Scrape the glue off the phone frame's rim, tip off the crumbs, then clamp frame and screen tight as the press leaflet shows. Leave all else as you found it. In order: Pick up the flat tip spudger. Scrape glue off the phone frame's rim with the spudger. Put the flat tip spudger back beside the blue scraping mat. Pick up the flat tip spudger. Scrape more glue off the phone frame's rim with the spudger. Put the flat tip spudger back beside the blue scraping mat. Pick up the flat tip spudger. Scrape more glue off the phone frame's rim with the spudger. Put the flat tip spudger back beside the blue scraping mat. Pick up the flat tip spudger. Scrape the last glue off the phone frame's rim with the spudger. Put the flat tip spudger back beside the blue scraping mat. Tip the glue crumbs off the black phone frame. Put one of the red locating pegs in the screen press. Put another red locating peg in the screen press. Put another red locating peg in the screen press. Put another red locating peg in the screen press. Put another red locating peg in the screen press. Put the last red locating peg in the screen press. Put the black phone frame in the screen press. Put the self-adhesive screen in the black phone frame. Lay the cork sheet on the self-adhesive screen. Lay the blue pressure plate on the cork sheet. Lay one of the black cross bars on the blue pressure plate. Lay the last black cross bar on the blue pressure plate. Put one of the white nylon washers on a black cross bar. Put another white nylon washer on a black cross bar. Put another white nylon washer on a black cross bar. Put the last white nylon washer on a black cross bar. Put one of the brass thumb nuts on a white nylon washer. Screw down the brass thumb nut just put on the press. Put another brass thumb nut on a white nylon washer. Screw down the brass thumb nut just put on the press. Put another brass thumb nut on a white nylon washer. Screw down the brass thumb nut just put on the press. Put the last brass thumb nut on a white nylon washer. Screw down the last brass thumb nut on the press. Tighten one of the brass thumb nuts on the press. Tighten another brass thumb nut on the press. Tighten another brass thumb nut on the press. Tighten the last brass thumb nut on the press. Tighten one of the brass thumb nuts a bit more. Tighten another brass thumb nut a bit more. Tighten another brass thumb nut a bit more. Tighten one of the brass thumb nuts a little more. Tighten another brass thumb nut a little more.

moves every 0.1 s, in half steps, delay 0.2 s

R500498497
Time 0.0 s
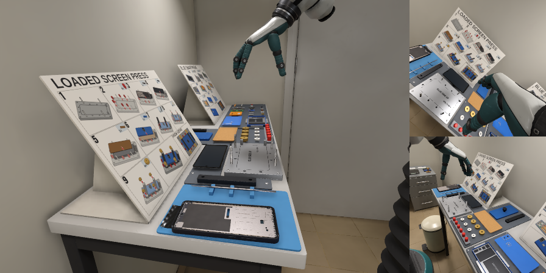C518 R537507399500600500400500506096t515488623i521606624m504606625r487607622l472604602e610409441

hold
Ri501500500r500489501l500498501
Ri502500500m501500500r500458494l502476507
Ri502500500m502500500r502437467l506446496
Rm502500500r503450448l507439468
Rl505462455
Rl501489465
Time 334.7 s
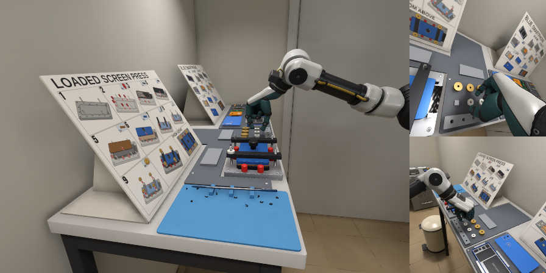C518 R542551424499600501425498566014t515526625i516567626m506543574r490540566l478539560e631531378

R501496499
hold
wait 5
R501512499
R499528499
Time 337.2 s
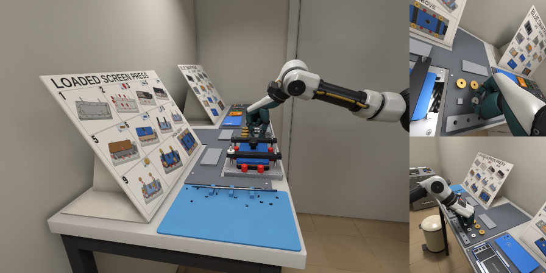C518 R542558425499600501425498566004t515533624i516559625m506544571r490540563l479540557e632532377

hold
Rt501513496m500500497r500501497l500500498
hold
R502482496m500500497r500501497l500501498
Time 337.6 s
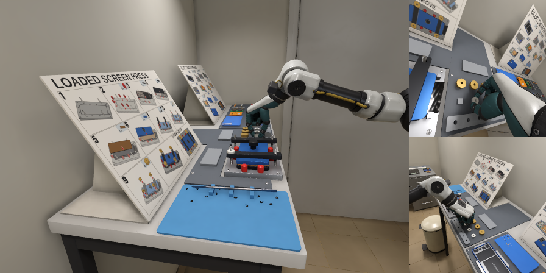C518 R542558425499600501425498566003t516533624i516559625m506544568r490540560l479540554e632532377

R502454493
R501430477m500500497r500501498l500501498
R499420455
R499434428
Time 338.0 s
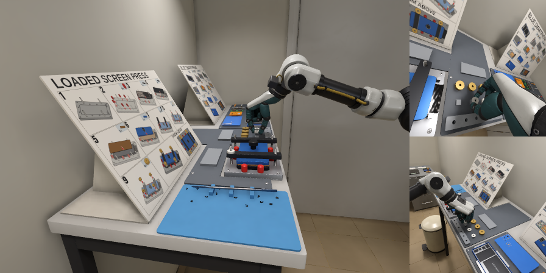C518 R542552424499600501425498566004t515533624i516559625m506544565r490541557l478541552e632532377

R497460405m500501499r500502499
R495482391
R495492388
R495494388
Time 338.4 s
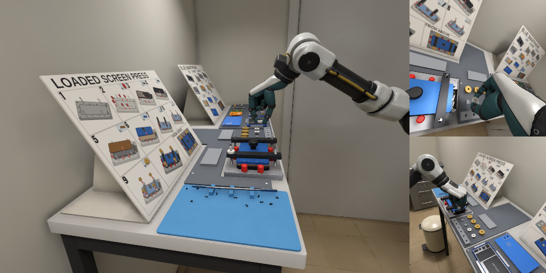C518 R541542408498600502425498566004t515533624i516559625m507544563r490543556l478541551e628533372

R496494389
R498492388
R496492392
R496494404
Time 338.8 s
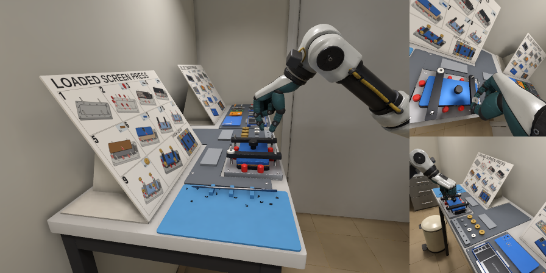C518 R540541385498600502425498566004t515533624i516559625m507545563r490543556l478541551e623539354

R498498423
R499498449
R500498473
hold
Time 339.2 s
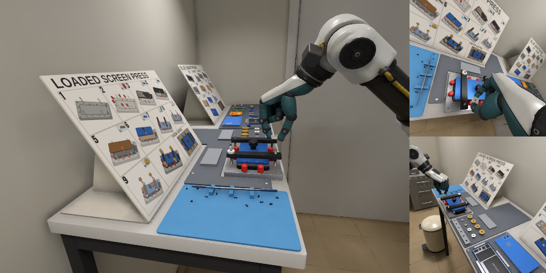C518 R539541366499600502425498566004t515533624i516559625m507545563r490543556l478541551e620540335

R502498496
hold
hold
hold
hold
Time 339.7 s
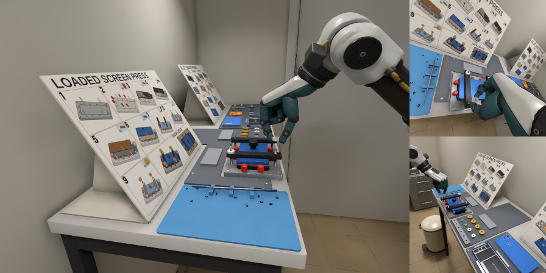C518 R539541364499600501425498566004t515533624i516559625m507545563r490543556l478541551e619540332

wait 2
R503496497501500501500
R503500497
R503504497501500501500
R501506499
R501506499
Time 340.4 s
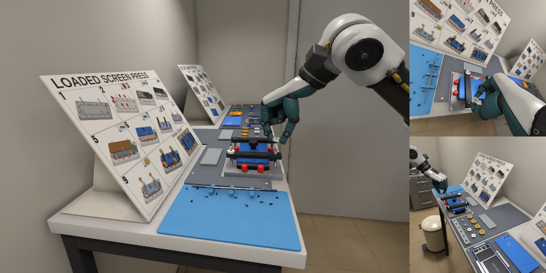C518 R539541364498600502425497566004t515533624i516559625m507545563r490543556l478541551e620541332

R501506499
R501508499
R501508499
R503508497
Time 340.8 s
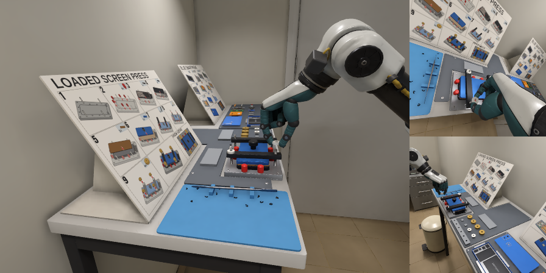C518 R539543364498600502425497566004t515533624i516559625m507545563r490543556l478541551e621542332

R503506497
R501506499
R501506499
R501508499
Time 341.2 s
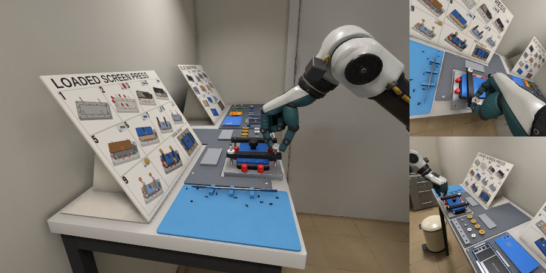C518 R539546364498600502425497566004t515533624i516559625m507545563r490543556l478541551e622542331

R503506497t501507498i501493498
R503500497t501500500i500499500
Rt500498500i500502500
Rt500496500i500504500
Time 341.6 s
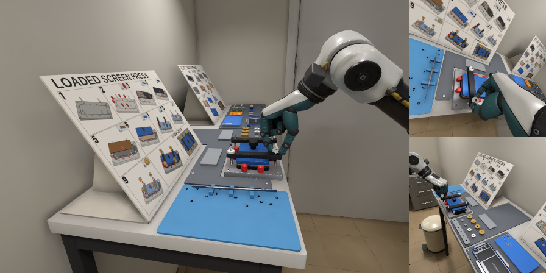C518 R539548364498600502425497566005t516533624i516560625m507545563r490543556l478541551e623543331

Rt500496500
hold
Rt500498500i500503500m500499505r500498504l500500503
Rt499499500m500499504l500499503
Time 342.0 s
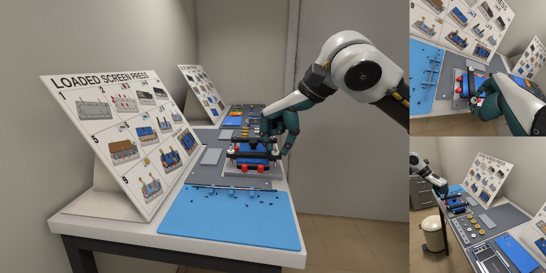C518 R539548364498600502425497566011t516529624i516564625m507545563r490543556l478541551e623543331

Ri499502500m500499508r500498507l501498506
Rr500499504l500499503
Rm500501504r500500504l500500503
Rm500500502r500500502l500500502
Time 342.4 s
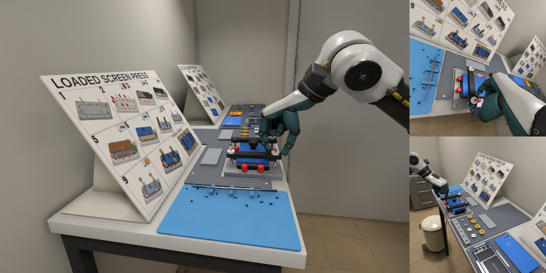C518 R539548364498600502425497566012t515527624i515567625m507543569r490541562l478539556e623543331

Rm500500502r500500502
R501492501r500500502
R504476513m499500502l501500501
R503460530r500499501
R506466560m500500501
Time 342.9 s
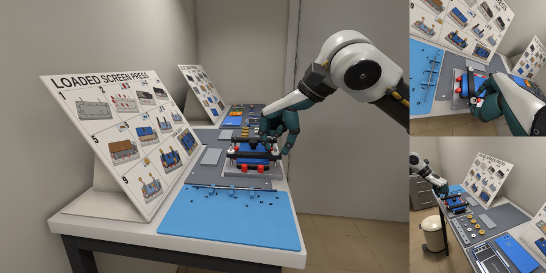C518 R539547365498600502425497566013t515527624i515567625m507543573r490541565l478539558e623543332

R509482587l500500501
R511492601
R511494604
R513496602
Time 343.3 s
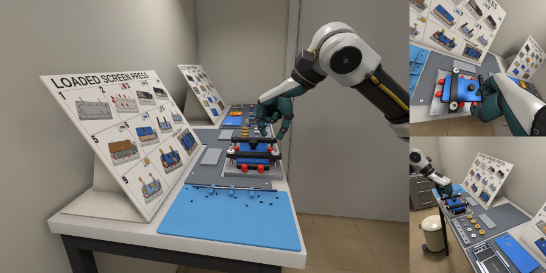C518 R540542379498600502425497566013t515527624i515567625m506543574r490540566l479539559e622541343

R513496602500500500500
R510496602
R510494602500500500500
R510494602
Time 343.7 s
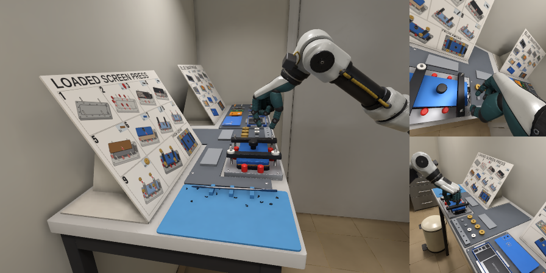C518 R542542401499600502425498566013t515527624i515567625m507543574r490540566l479539560e626537364

R511498601500500500500
R510510594
R511522583
R508534556
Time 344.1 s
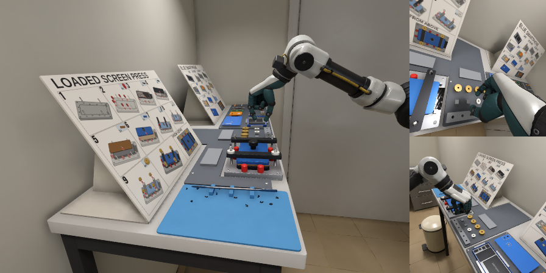C518 R544543423499600501425499566013t515527624i515567625m507543574r490540566l479539560e630529378

R504538528
R502528509
R503510500
R503500497
